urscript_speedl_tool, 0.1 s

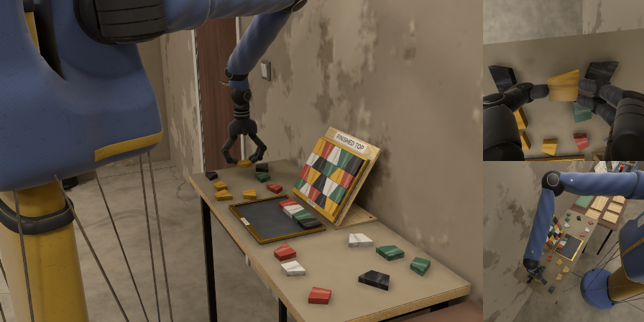R -14 621 1765, 1 100 0, 98 -1 20, 45, tips 0 -35 159, 15 32 160, -15 34 160. Base. Camera 669, -1 33 94, 100 4 0

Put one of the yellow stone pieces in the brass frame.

speedl(in_tool([-0.154, 0.042, -0.031, 0.04, 0.00, 1.45]), a=5)
rq_move(204)
set_thumb([0.000, 0.000, 0.000])
set_index([0.000, 0.000, 0.000])
set_middle([0.000, 0.000, 0.000])
set_base([0.000, 0.000, 0.00])
